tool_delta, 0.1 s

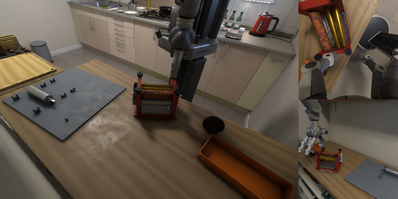R 136 296 567, 0 100 0, 24 0 97, 61, tips 0 -46 176, 30 124 157, 0 39 178, -30 125 157. Base. Camera 480, 4 65 76, 100 -7 0

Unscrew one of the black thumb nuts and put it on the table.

R499501502500500503485t500511500i500500500m500495500r500500500 B500500500
